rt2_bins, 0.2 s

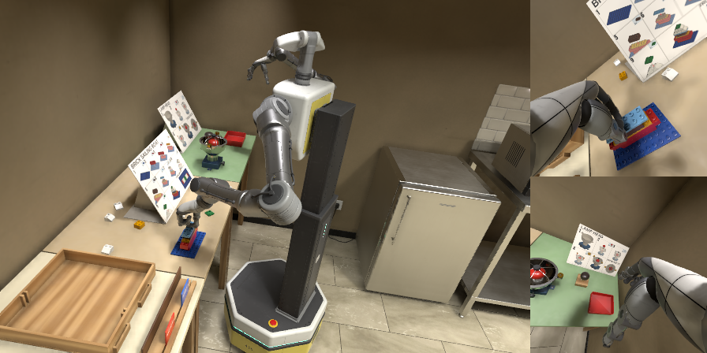R 505 -456 471, 0 0 -100, 100 0 0, 104, tips 9 -10 133, 25 112 135, 7 113 135, -11 113 131. L 248 452 88, 0 0 -100, -93 -38 0, 0, tips 19 -44 120, 20 -56 121, 7 -47 73, -11 -44 65. Base. Camera -468 1309 951, 38 -79 -48, -87 -49 11

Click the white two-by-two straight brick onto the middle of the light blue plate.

0 128 128 128 128 128 128 0 128 128 128 128 128 128 128 128 128 128 128 128 128 128 139 128 128 128 255 127 136 131 127 121 131 127 128 135 128 129 134 128 128 128
